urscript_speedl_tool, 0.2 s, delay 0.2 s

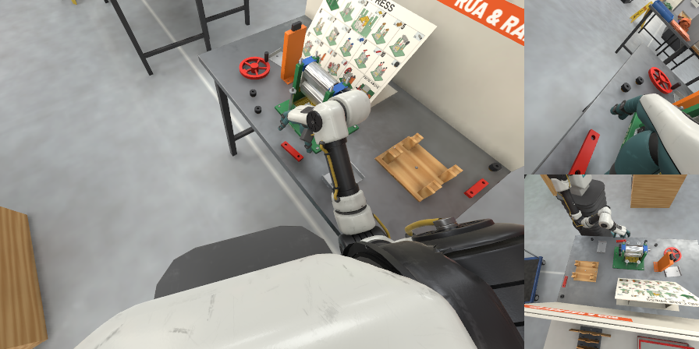R 106 554 417, -1 100 1, -66 -1 75, 96, tips 15 -12 123, 23 105 125, 6 106 125, -10 40 66, -22 39 59. Base. Camera 638, 0 89 46, 100 -1 0

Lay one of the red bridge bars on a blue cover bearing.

speedl(in_tool([0.001, 0.003, 0.086, 0.03, -0.03, 0.00]), a=5)
rq_move(0)
set_thumb([0.000, 0.000, 0.000])
set_index([0.000, 0.000, 0.000])
set_middle([0.000, 0.000, 0.000])
set_ring([0.000, 0.000, 0.000])
set_little([0.000, 0.000, 0.000])
set_base([0.000, 0.000, 0.00])
